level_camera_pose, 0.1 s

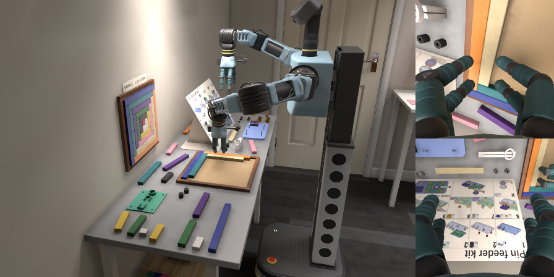R 91 369 1561, 0 100 0, -26 0 -97, 112, tips 19 -66 131, 19 66 131, -19 66 131, -19 -66 131. L 46 602 1354, 4 95 32, -11 32 -94, 28, tips 18 22 131, 19 -22 131, -19 -22 131, -19 22 131. Base. Camera 675, -1 38 92, 100 1 0
R523592640500600500474500403112t500500500i500500500m500500500r500500500 L511650588504595532489532406028t500500500i500500500m500500500r500500500 B500500500

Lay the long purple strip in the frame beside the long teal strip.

L497650588496597523519523405028t500499500
